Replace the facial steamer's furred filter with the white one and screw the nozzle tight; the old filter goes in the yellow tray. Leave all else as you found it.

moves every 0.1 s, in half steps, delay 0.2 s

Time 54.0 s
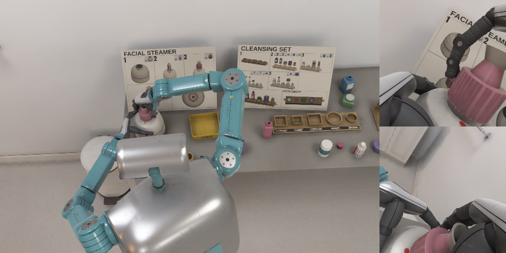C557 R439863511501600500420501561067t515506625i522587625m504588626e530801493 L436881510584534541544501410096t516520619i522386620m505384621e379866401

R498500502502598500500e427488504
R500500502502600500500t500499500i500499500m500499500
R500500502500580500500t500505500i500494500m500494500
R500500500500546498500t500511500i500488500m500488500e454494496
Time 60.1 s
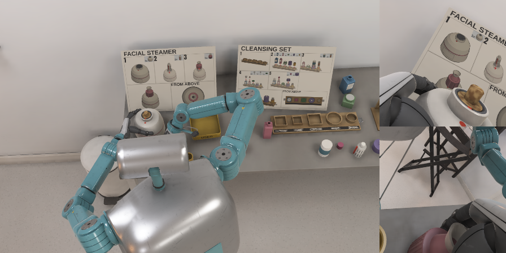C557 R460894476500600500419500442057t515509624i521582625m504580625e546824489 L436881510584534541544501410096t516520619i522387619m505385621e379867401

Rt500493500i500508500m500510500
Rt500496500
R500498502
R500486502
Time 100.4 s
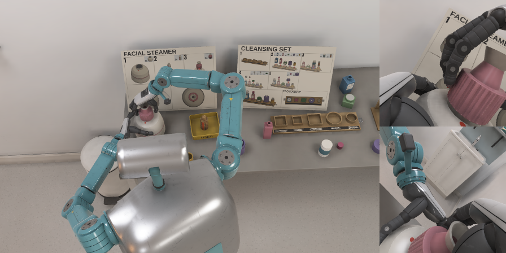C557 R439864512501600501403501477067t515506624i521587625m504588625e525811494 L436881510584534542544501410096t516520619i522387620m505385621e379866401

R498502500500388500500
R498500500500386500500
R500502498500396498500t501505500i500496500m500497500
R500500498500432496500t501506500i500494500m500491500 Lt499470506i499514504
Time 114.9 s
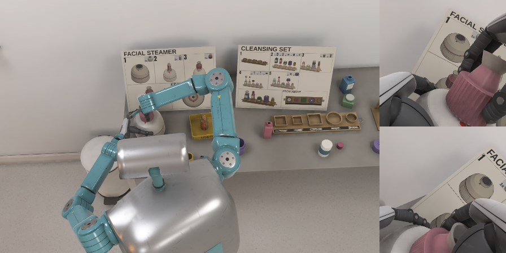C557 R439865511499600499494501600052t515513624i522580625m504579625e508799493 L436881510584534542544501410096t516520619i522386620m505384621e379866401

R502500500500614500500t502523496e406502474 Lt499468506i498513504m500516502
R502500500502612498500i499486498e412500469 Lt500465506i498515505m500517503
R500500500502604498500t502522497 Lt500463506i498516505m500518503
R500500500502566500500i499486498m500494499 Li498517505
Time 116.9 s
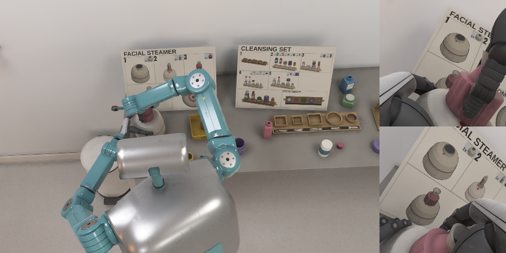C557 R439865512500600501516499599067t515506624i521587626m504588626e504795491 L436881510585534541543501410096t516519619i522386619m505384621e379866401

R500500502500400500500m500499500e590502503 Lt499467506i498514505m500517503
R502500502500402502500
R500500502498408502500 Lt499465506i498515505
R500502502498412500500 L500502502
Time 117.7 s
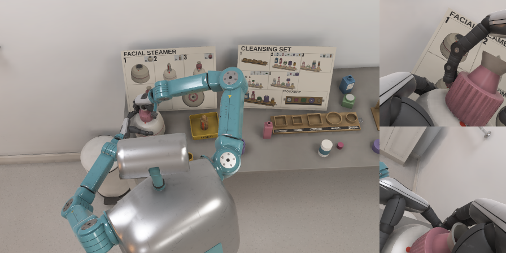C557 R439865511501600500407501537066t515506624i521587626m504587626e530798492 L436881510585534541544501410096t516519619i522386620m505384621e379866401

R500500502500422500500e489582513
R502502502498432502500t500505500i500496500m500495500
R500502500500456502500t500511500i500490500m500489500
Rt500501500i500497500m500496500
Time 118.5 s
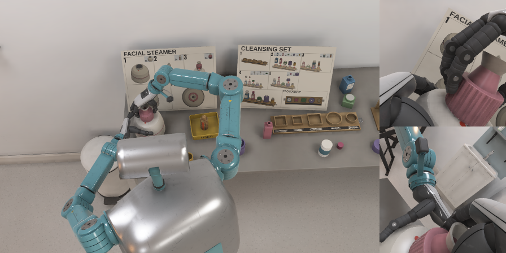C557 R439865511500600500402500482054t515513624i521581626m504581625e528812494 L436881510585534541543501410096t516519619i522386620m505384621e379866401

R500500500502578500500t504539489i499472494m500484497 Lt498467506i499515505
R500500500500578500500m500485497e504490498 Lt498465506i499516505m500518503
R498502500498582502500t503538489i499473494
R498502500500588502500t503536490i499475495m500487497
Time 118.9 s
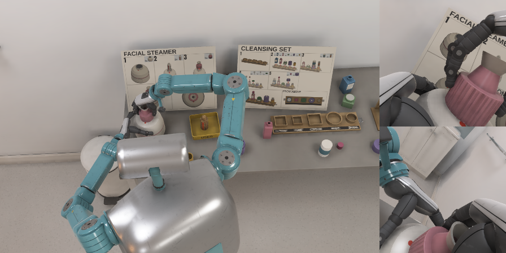C557 R439866511501600500407501537052t515514625i522581625m504580625e532807493 L436881510585534541543501410096t516519619i522386619m505384621e379866401

R498500500500592500500t503533492i499478496m500488497
R498500502500594500500t503530493i498480497m500489498
R498500502502572500500t503528494i498481497m500490498
R498500502502534500500t503527494i499482497
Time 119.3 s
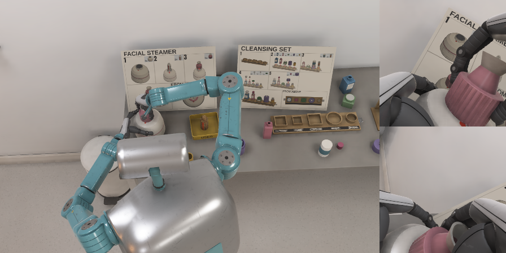C557 R439866511500600500449501586052t514514625i522581625m504580625e524806494 L436881510585534541543501410096t516519619i522386619m505384621e379866401

R500500502t504527495i500483497m501491498
Rt504526495m501492498
Rt504528494i499482497m501491498
R498500502500510500500t503529494
R498500502500524500500t503530494i499481497m500490498
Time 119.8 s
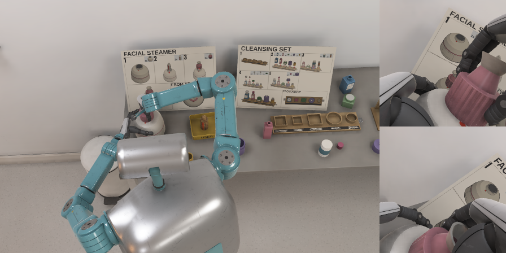C557 R439866511500600500462500593052t515513624i522580625m504579625e521806494 L436881510585534541544501410096t516519619i522386619m505384621e379866401

R498500502500532500500t503532493i499480497e470492500
R500500502500534500500
R500500502500536500500t504532493
R500500502500536500500i499480496
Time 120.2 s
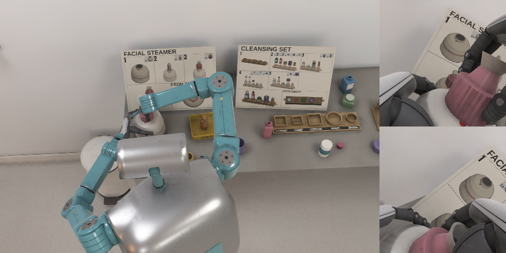C557 R439866511500600500479500598052t515513624i521580626m504579625e516806494 L436881510585534541543501410096t516519619i522386619m505384621e379866401

R498500502500536500500t504531493
R498500502500536500500
R500500502500536500500 Lt498466506
R500500502500536500500
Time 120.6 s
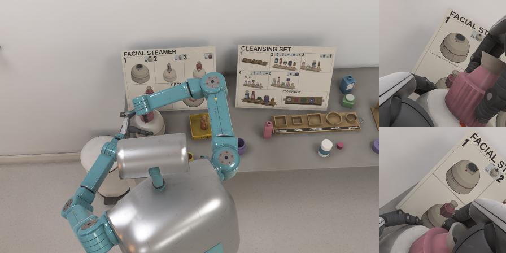C557 R439866511500600500504500600052t514513624i521580625m504579625e509806494 L436881510585534541543501410096t516519619i522386619m505384621e379866401

R500500502500536498500e464496493
R500500502500536498500
R500500500500530500500t508531494i499482497
R502500500500522500500
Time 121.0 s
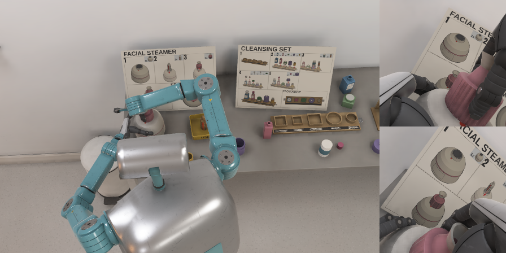C557 R439866511500600500529500596052t512513624i521580625m504580625e502806493 L436881510585534541543501410096t516519619i522386619m505384621e379865401

R502500500500516500500t510530494m500490498
R500500500500500500500i498483497 L500500500500500500500
Rm500491498
Rt509530494
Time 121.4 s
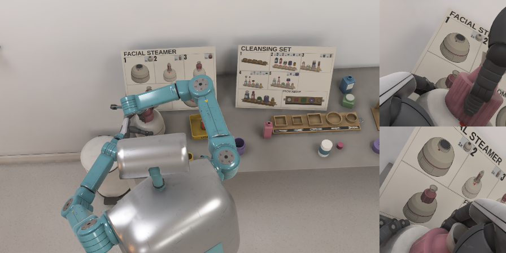C557 R439866511500600500541500591052t513513624i522580625m504580625e501807493 L436881510585534541543501410096t516519619i522386619m505384621e379865401

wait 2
Rt508528494 Lt499467506i499515505m500517503
R500500502500498500500t504514498i500492499m500496499 Lt499485505i500507503m500508502
R500500502500494500500t500499500i500501500m500500501 Lt500501500i500499500m501500500
R500500500500492500500m500501500 Lt500501499i500499499m500499499
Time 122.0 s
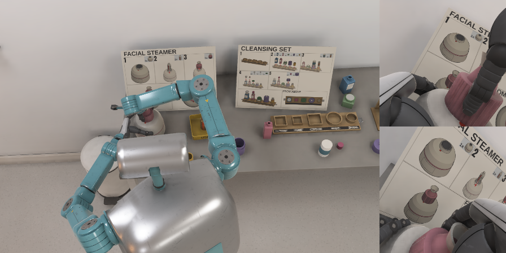C557 R439866511500600500538500592052t514513624i521580625m504579625e501807493 L436881510585534541543501410096t516519619i522386619m504384621e379865401

R498498500500492500500t500499500i500502500m500502500 Lt499501499i500499499m500499499
R498488500t500499500i500502500m500503500 Lt500501498i500499498m500498498
R500472500t500497500i500503500m500504500 L498498500t505503498i500497498m500497498
R502448500t500491500i500508500m500508500 L486494495t499509494i499491493m500492493
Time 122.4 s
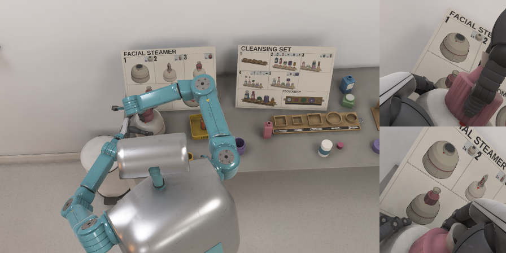C557 R438865511500600500533500595058t514510624i521583625m504582626e502806493 L436881510585534541543501410096t516522618i522384618m505382619e379865401

R502430500t501489500i500512500m500512500e506458495 L473488488t496514489i499487490m499489490
R508420499500494500500t501492500i500509500e515440491 L452480476t497511490
R520422498500488500500i500504500e531436490 L434472469t500505494
R541426495500480500500m501501499 L427460464m500498498
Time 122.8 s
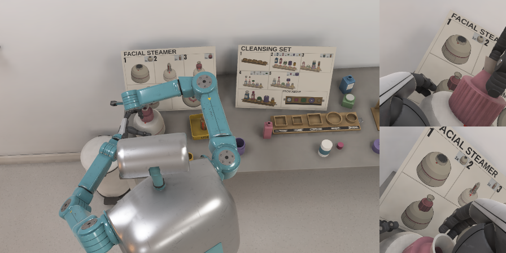C557 R439853512500600500532500595077t514501624i521593626m504592626e504798492 L432879508585534541543501410096t515533610i521373610m504373611e374864398

R557430495500472500500 L429448464
R565434493500466500500t500501500 L430438466
R565438493500466498500 L432432468
R551452494498474498500 L448444474
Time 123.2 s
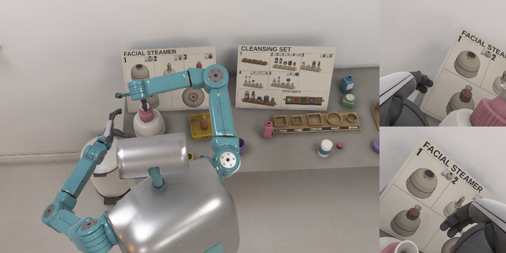C557 R448838510499600500516500599081t515499624i521595626m504594625e521790491 L416870500584534541544501410096t515536606i521370607m504369608e359855390

R532468497498484500500 L465462481
R516486501500492500500 L483482491
hold
R500500500
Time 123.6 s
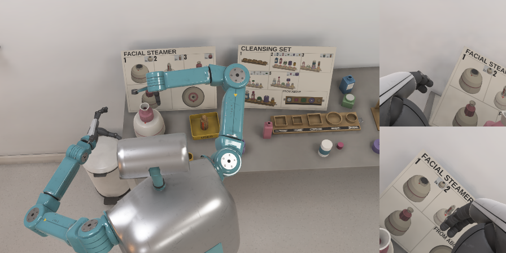C557 R458828509499600500499500600080t515499624i521595626m504594625e532789489 L406859495584534541544501410096t515536606i521370607m504369608e352848385

hold
hold
hold
hold
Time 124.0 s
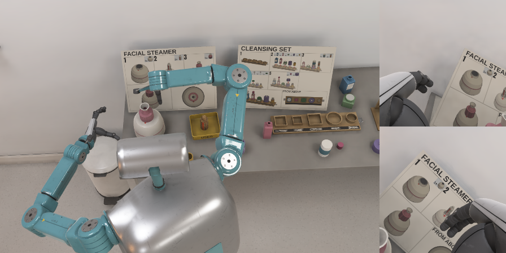C557 R458828510500600500498500600080t515499624i521595626m504594625e532789489 L406859495585534541543501410096t515536606i521370607m504369608e352847385

hold
hold
hold
hold
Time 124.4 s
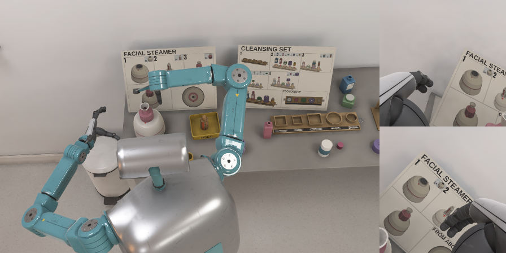C557 R458828510500600500498500600080t515499624i521595626m504594625e532789489 L406859495585534541543501410096t515536606i521370607m504369608e352847385

done
